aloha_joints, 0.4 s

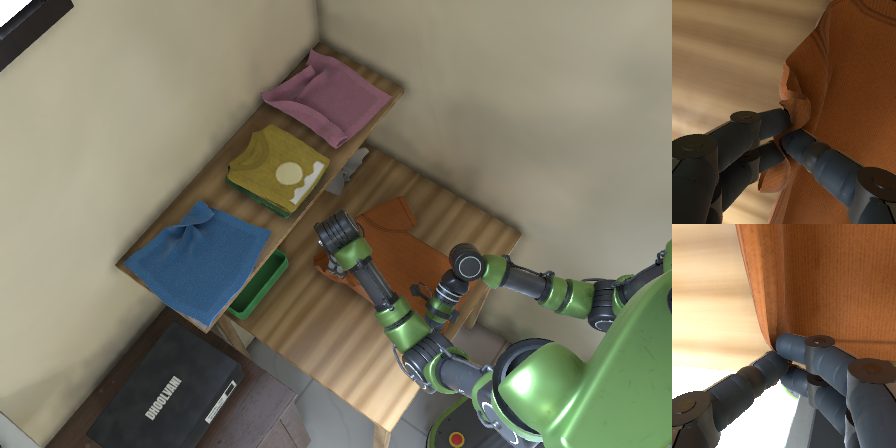R joints -37 2 104 52 -83 114, 356 137 862, -8 26 -96, 28 -92 -28, 0, tips 0 -6 145, 12 4 147, -12 4 147. L joints 0 24 92 23 -104 119, 601 215 926, -8 26 -96, 36 -89 -27, 0, tips 0 7 146, 12 -5 147, -12 -5 148. Torso joints 633. Base. Camera 60 567 2493, 37 -24 -90, -61 -79 -4
[-0.003, 0.417, 1.599, 0.395, -1.811, 2.081, 0.00, 0.000, 0.007, 0.146, 0.012, -0.005, 0.147, -0.012, -0.005, 0.148, -0.643, 0.029, 1.815, 0.903, -1.449, 1.990, 0.00, 0.000, -0.006, 0.145, 0.012, 0.004, 0.147, -0.012, 0.004, 0.147, 0.633, 0.000, 0.000, 0.000]

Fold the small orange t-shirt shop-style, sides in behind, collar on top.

[-0.156, 0.515, 1.402, 0.303, -1.809, 2.048, 0.00, 0.000, -0.026, 0.124, 0.012, 0.020, 0.132, -0.012, 0.023, 0.131, -0.517, -0.016, 1.803, 1.059, -1.477, 1.862, 0.00, 0.000, 0.024, 0.125, 0.012, -0.022, 0.131, -0.012, -0.023, 0.131, 0.633, 0.000, 0.000, 0.000]
